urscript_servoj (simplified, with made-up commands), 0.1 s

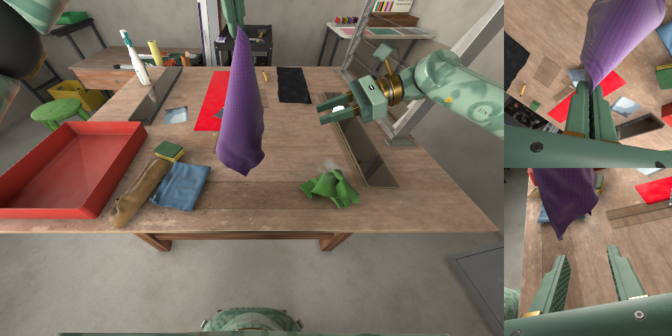R joints 93 56 -76 87 158 -73 -48, 575 -182 246, 10 87 -48, 100 -8 5, 40. L joints 121 9 -65 74 132 -138 -38, 572 29 422, 41 -7 -91, -40 88 -25, 2. Torso joints 246. Base. Head 0 50. Camera 183 0 495, 64 0 -77, 0 -100 0
right: servoj([1.6157, 0.9699, -1.3268, 1.5143, 2.7553, -1.2697, -0.8353])
right: rq_move(161)
left: servoj([2.1104, 0.1650, -1.1377, 1.2922, 2.3015, -2.4039, -0.6685])
left: rq_move(251)
set_torso([0.246])
set_base([0.000, 0.000, 0.0000])
set_head([0.0022, 0.8728])

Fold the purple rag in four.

left: servoj([2.0943, 0.1488, -1.1092, 1.2874, 2.3017, -2.4459, -0.8002])
left: rq_move(255)
